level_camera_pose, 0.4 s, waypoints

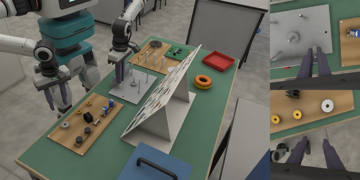R -289 650 647, 0 100 0, -79 0 -61, 45. L -38 627 804, 0 100 0, -46 0 -89, 13. Base. Camera 686, 3 65 76, 100 -5 0
R428663412500600500421500439045 L490657451500600500454500411013 B500500500

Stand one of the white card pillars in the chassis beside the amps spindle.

L490657451500600500454500411028
